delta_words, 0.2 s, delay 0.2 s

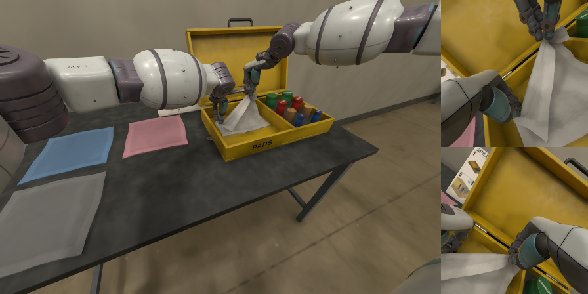R 142 286 722, -3 100 7, -44 -8 89, 0, tips 23 47 154, 31 65 155, 5 59 152. L -2 391 636, 1 100 0, 20 0 -98, 0, tips 22 -47 154, 31 -66 156, 6 -66 151. Base. Head -22 42. Camera 433, 0 67 74, 100 0 0

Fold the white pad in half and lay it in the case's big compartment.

R left 1 down 18 away 16 tipaway 0t503537483i497475488m501494496 L down 1 tipaway 0t503464484i497528487m500503499 B500500500 E500500
